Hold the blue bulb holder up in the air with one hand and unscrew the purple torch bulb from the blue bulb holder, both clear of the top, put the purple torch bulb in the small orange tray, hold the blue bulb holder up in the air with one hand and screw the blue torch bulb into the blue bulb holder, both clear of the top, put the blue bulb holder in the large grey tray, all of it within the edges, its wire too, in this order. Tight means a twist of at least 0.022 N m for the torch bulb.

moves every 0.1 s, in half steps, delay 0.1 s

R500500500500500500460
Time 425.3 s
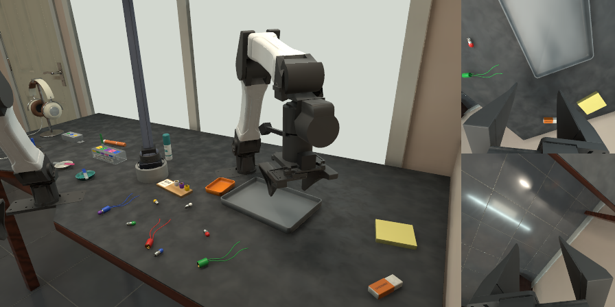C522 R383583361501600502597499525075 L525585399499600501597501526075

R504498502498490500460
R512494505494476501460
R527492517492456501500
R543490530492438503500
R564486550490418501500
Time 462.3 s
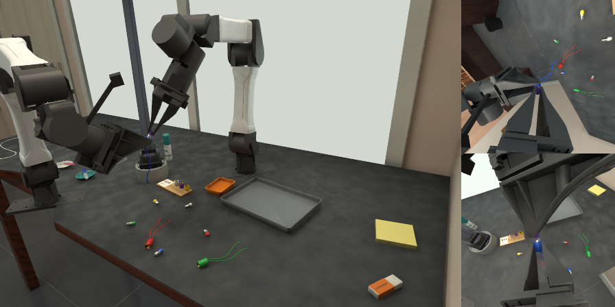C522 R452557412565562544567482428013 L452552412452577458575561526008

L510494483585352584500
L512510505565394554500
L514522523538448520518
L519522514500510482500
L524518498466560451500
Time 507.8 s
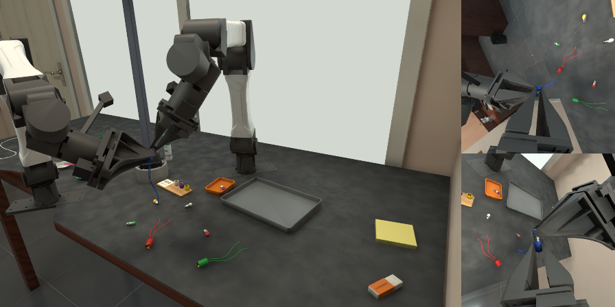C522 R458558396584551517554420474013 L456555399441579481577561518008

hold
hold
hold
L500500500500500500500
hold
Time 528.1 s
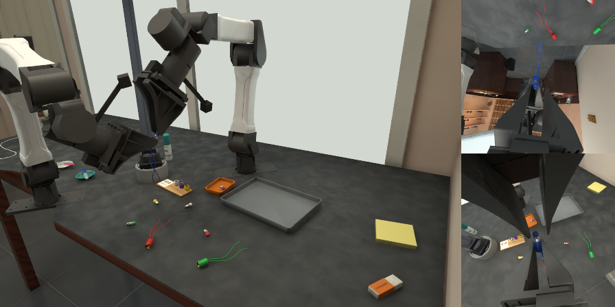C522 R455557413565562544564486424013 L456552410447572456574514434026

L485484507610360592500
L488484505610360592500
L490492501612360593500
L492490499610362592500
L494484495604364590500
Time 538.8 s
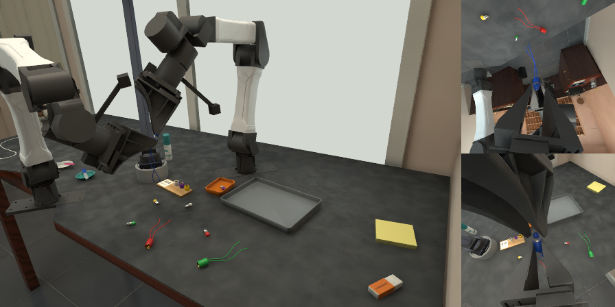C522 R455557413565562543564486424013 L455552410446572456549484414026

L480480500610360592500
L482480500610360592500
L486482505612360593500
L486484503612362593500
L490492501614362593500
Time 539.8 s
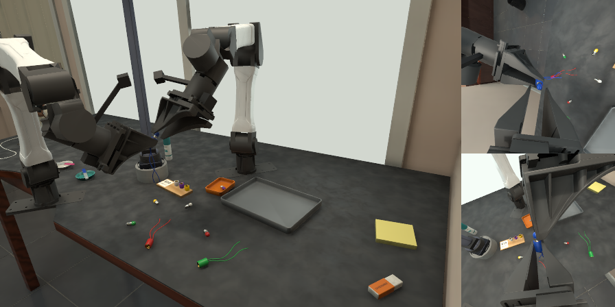C522 R455557413565562543564486424013 L456553411446573459526561575026

L498490498548434545500
L499490494529456531500
hold
hold
hold
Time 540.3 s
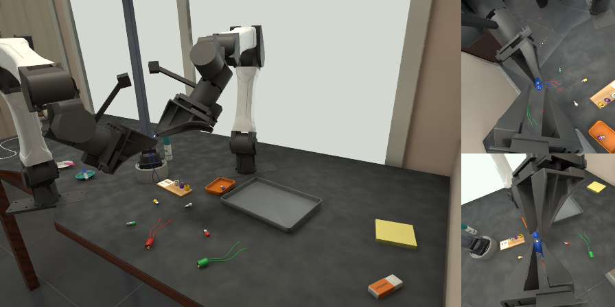C522 R455557413565562543564486424013 L456553410445573459500549587026

L500496496500496504500
L501498494498500500500
L498498498498500500500
L496500502498500500482
hold
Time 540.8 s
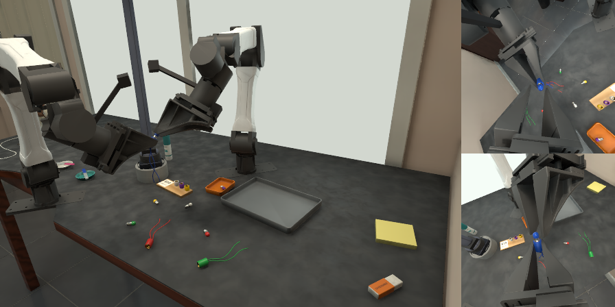C522 R455556413566562543563486424013 L456553411445573460499548588011

hold
L498496496496498502497
hold
hold
L498498496492504497500
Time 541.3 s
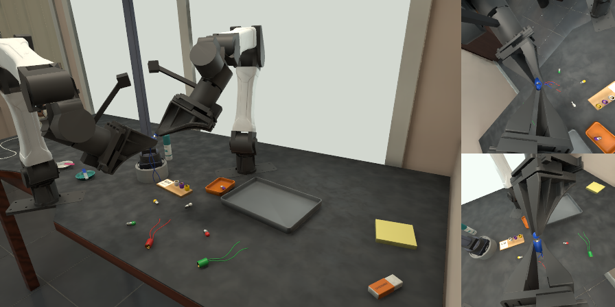C522 R455556413566562543563486424013 L456553411444573460499548588008

L504502498472534477500
L510506501446570455500
L512508501424604435500
L512510501411626422500
L514512499401636417500
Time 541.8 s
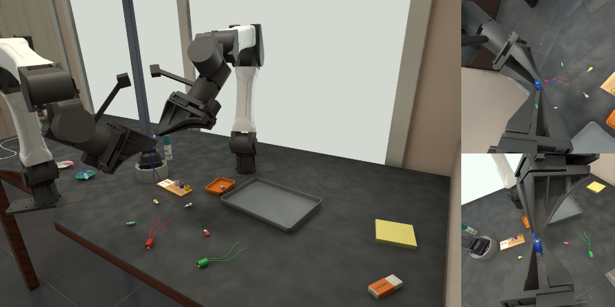C522 R455556413566562543564486424013 L456553411445573460537564567008

L516512495396642412500
L519512492394644410500
L519508486392642408500
L518498480388640407500
L516488475384636409500
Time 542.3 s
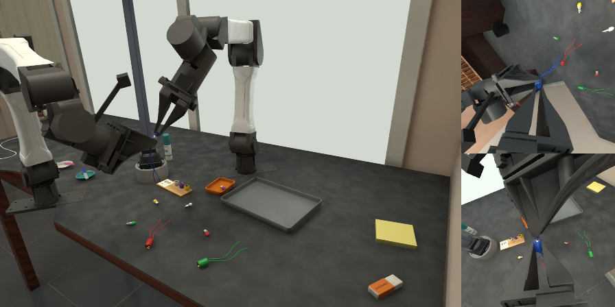C522 R455556413566562543564486424013 L455552411446573459584548476008

L515488473382636409500
L513490471382638409500
L511490471382638411500
L507488470382640411500
L502486474382640411500
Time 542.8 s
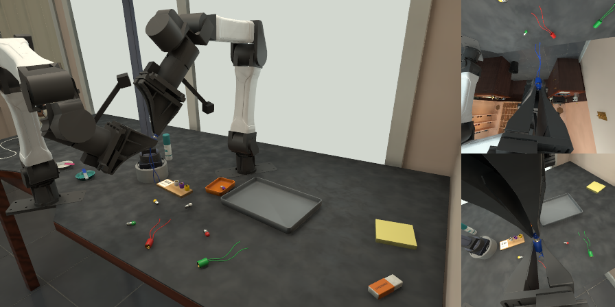C522 R455557413565562543564486424013 L455553411446572457541478411008

L498486478381640413500
L493488485381644415500
L493494493389638421500
L508510501423598441500
L523522508465548465518
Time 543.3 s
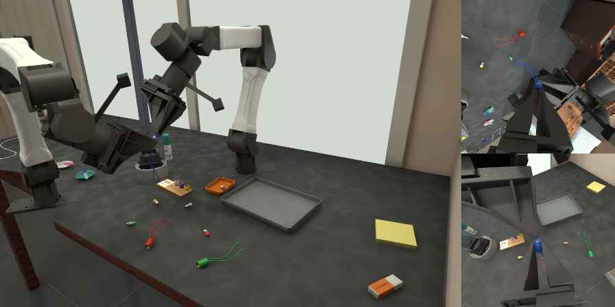C522 R455557413565562543564486424013 L455553411444571457457431442008

L515518511510492497500
L501506512546446526500
L493498507572410549500
L494492503589386562500
L496492504596374569500
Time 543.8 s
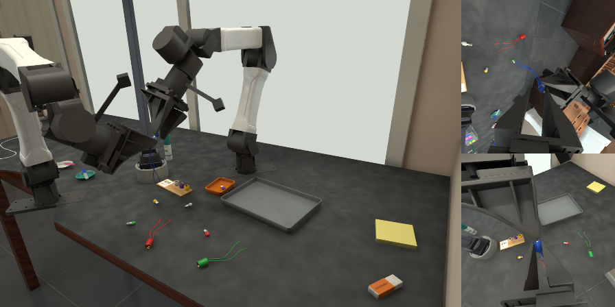C522 R455556413565562543564486424013 L455554411445572458476438425026

L499496510602368574500
L499498512605366576500
L493498515607368578500
L487494513607368580500
L483492510607370582500
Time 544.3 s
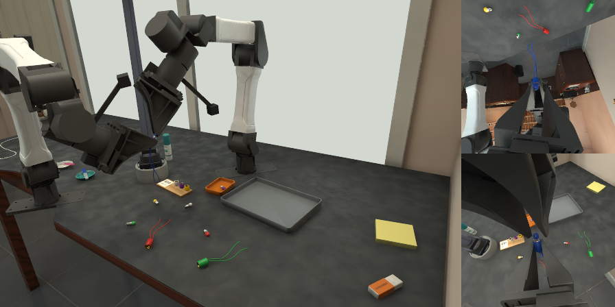C522 R455556413565562543564486424013 L455553410446572457555491417026

L482496504607368582500
L482498502607368582500
L484490501607370584500
L488482503603370586500
L492486503603372586500
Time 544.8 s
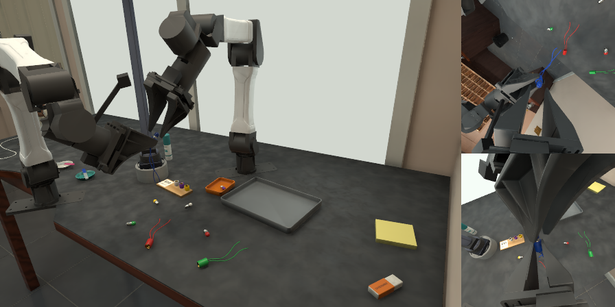C522 R455556413565562543564486424013 L455552409446573457581558497026

L494486501599374583500
L494484501589384577500
L496484498578396569500
L496488500561418556500
L498492500546438542500
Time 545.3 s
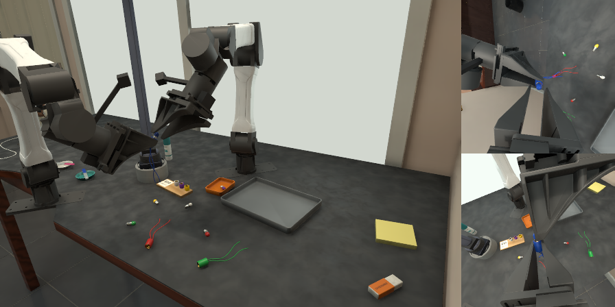C522 R455556413565562543564486424013 L456553410445573459541566563026

hold
hold
hold
hold
L501494494500496504500
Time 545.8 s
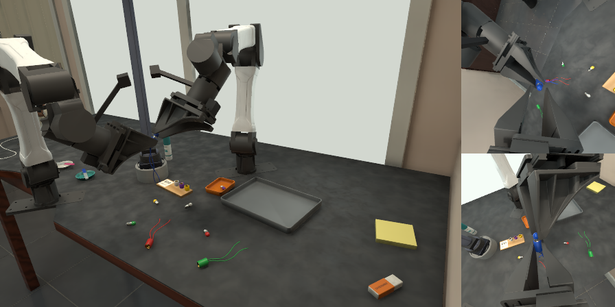C522 R455556413565562543564486424013 L456553410445573460523560577026

L501496494498498500500
L498500496
L496502500498498500481
hold
hold
L498498496496498502497
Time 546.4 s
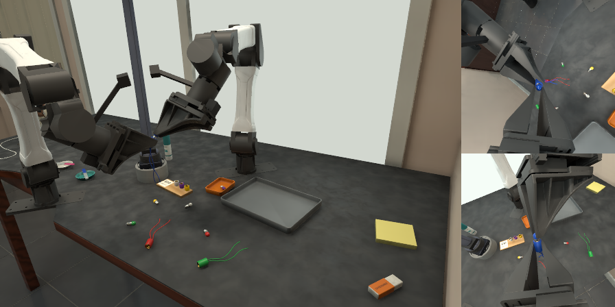C522 R455556413566562543563486424013 L455553410445573460523559577009

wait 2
L498500496492504497500
L502504498472534477500
L508508501446572455500
L510510499424604435500
L514512497409624421500
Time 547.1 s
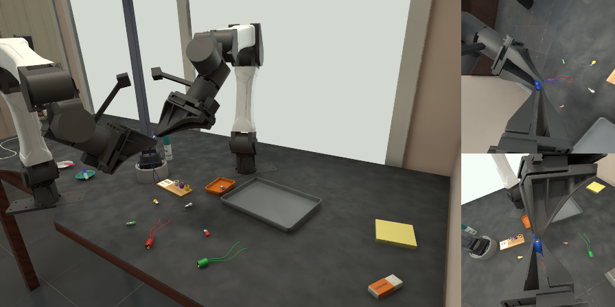C522 R455556413566562543563486424013 L455553410445573460544566561008

L517512493399636414500
L519512492396640410500
L519510488392642408500
L520508484392642408500
L518504480388640407500
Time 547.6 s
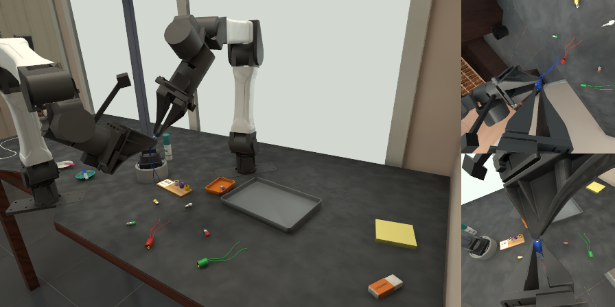C522 R455556413566562543563486424013 L455553410446573458584545470008

L516500477386640407500
L514494475384640409500
L510488475382640409500
L508486475384638411500
L504484476383636413500
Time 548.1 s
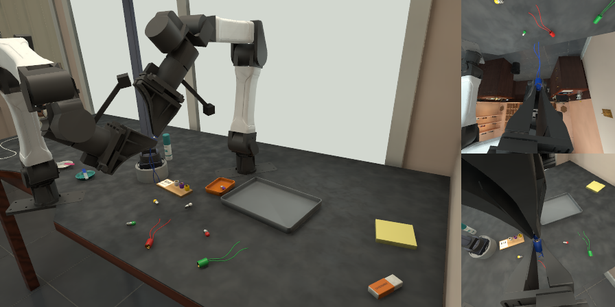C522 R455557412565562543563486424013 L455553411445572457536474410008

L502482478385634415500
L498482482389630419500
L497484486398620428500
L499488490411606440497
L501490492430584451500
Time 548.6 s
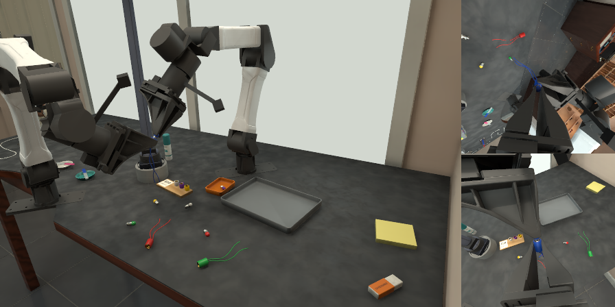C522 R455556413566562543563485424013 L456554410445571457459431440008

L503492494447562465518
R499488508502498496500 L500494496464542477500
hold
hold
L498494498
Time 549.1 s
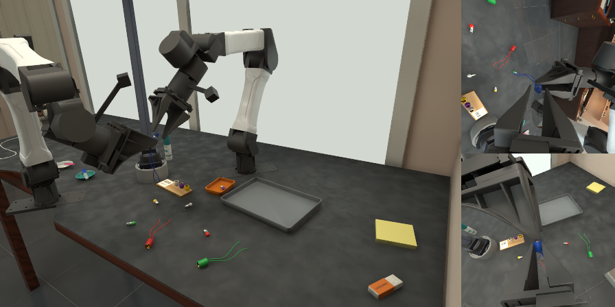C522 R455556413566562543564486424013 L456553410445571456436430468026

L507484507496506500500
L517474516498504498500
L520464520498504500500
L520456522498502502500
L514458517
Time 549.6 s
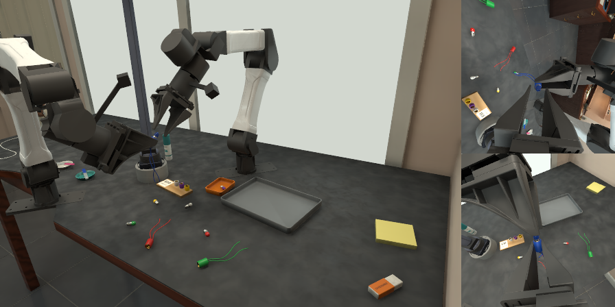C522 R455556413566562543564486424013 L458551411445571456434431471026

L509470513
hold
hold
R499490506 L504492504500502500500
R500494504502498498500
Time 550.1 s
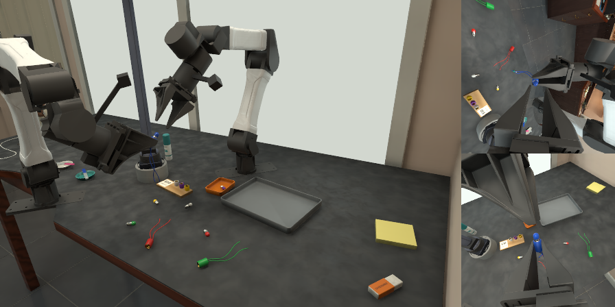C522 R455556413566562543564486424013 L459548412444570456435430471026

R500498502500500500500
R500500500
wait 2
L524492498504490500540
L547498490508478501540
L574502481516460503535
L593506472523444508500
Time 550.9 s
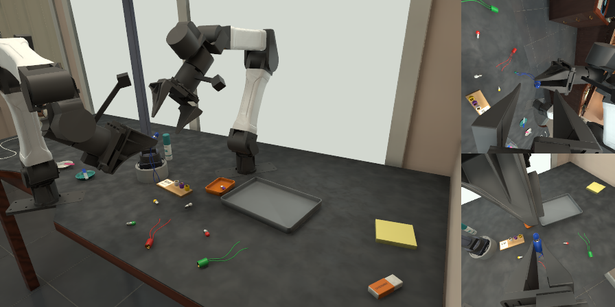C522 R455556413566562543564486424013 L463549411448572454437431465073

L611514468531428511500
L628526464537412513500
R502502496492498497500 L644538467543402514500
R507506491484496495500 L655544476545394516500
R523508486471488489500 L664544489545390518500
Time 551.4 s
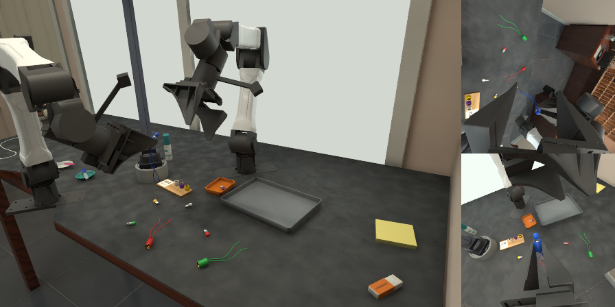C522 R455557413566562543564485424013 L485554403467578447468438428075

R548510482455480482500 L665540501540388520500
R580516479436468474500 L663538515538384522500
R614520480421458467500 L660536529538382524500
R640530483407452459500 L655534542536380525500
R660534489400446455500 L650532554534378525500
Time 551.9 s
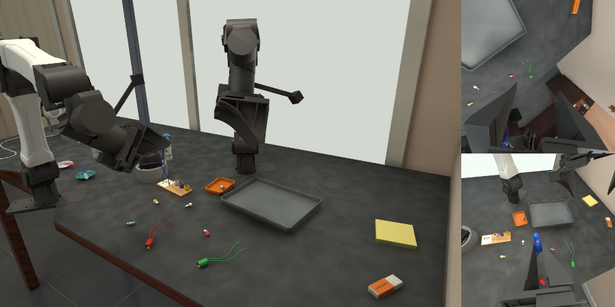C522 R468558411567565536571457445013 L516561402492587452530456415075

R671538498396446450500 L640530567532378525500
R678538506394446448500 L633530579530376525500
R675536516396450448500 L626528588528376525500
R670536526400454449500 L620524595528374525500
R661538535408458453500 L611522601526376524500
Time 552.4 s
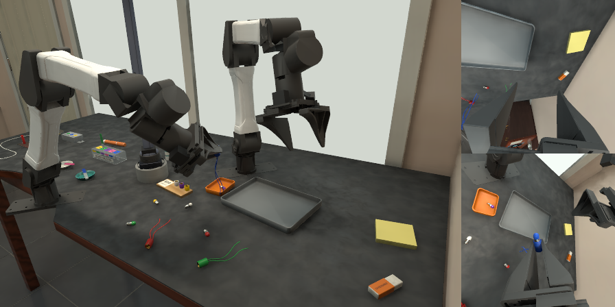C522 R497564416575562524564423501013 L542566414509594468586476454075

R649544542419462458500 L603520602524378522500
R621560543436470474500 L589520599520388520500
R591578540453478490500 L576516591518402518500
R559588532470488503500 L558512574515422513500
R534592523483496512500 L539506552511444509500
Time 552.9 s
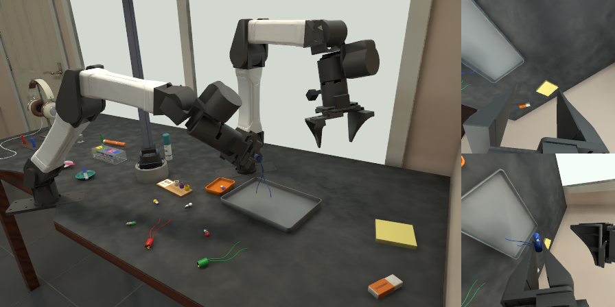C522 R518573426580557519547421539013 L561570430512598486598490514075

R508594527492502521500 L521502532508464505500
R485592535498504526500
R470576545500502526500
R463572557501502528500
R466582559501500530500
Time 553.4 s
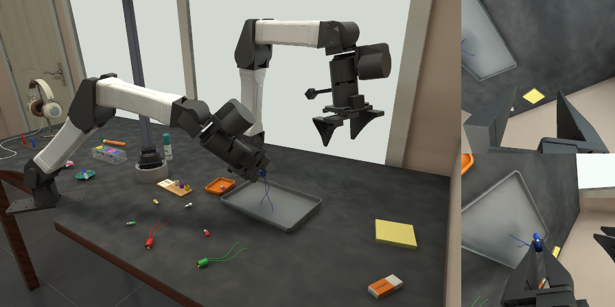C522 R517588433572567518556428542013 L563571434512599490596491528075

R477588552501502530500
R489590535501502528500
R492602519503504528500
R493602507503504528500
R490584503502504524500
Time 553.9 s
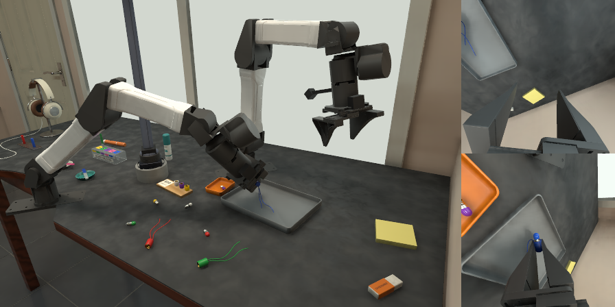C522 R516600441563575520564435542013 L563571434512599490596491528075

R492556501
R496532500
hold
R496532500
hold
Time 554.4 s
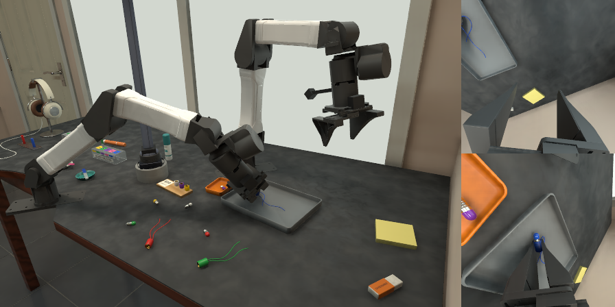C522 R515603441560577521566437541013 L563571434512599490596491528075

hold
R496536500
R496540500
hold
hold
R496540500499504508513
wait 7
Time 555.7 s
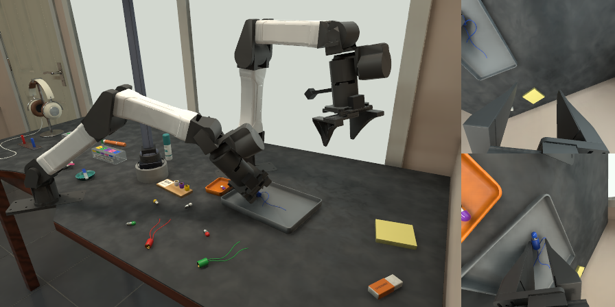C522 R516602441562576521565436541026 L563571434512599490596491528075

R488524497497502510500
R488482499495502506500
R484452499496500504500
R476432498
R470410497498498502500
R468382497
R466360497499498492540
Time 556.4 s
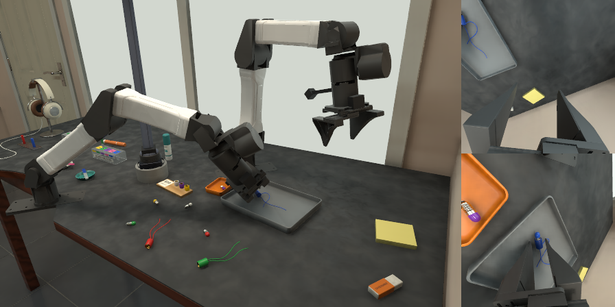C522 R512599441558579521568439540026 L563571434512599490596491528075

R466350499499498490540
R466356501499498490540
R468374501499496490520
R472400499
R476424498499498494500
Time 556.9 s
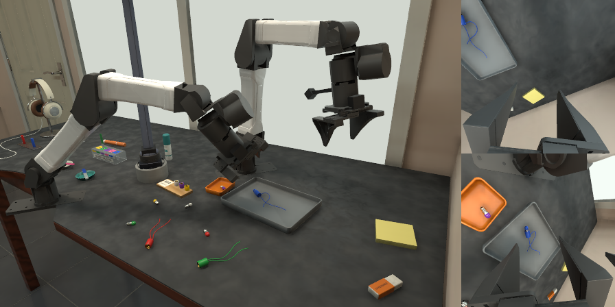C522 R509580441562576520565436541075 L563571434512599490596491528075

R482444498
hold
hold
hold
hold
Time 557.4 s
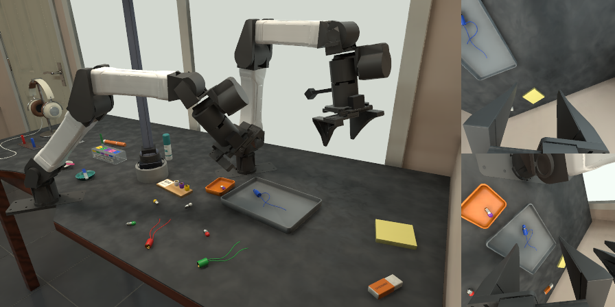C522 R507576441561576521565437541075 L563571434512599490596491528075

R494460497499498494500
hold
hold
R496462496
hold
hold
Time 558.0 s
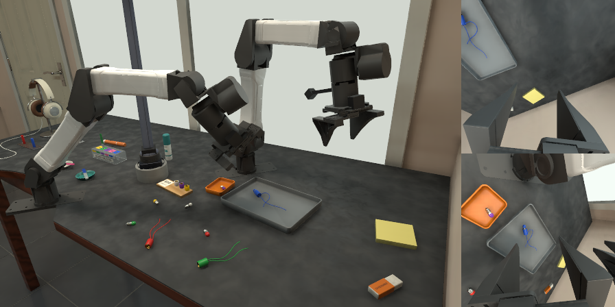C522 R507576441561577521565437541075 L563571434512599490596491528075

hold
hold
hold
hold
hold
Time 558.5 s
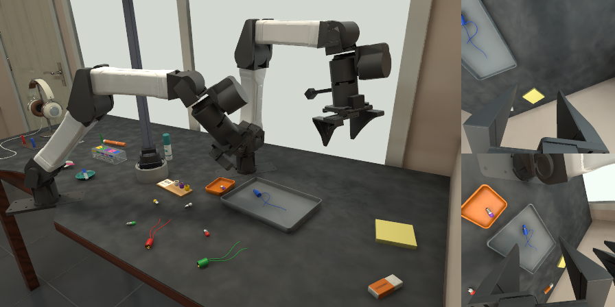C522 R507576441561577521565437541075 L563571434512599490596491528075

hold
hold
hold
hold
hold
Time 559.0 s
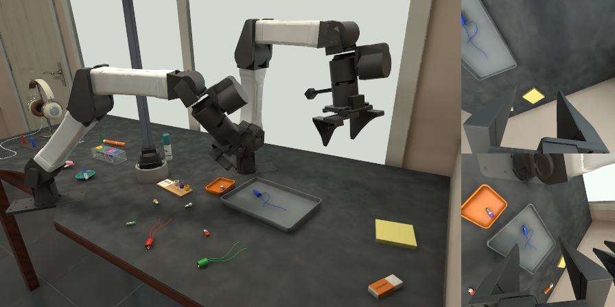C522 R507576441561577521565437541075 L563571434512599490596491528075

done
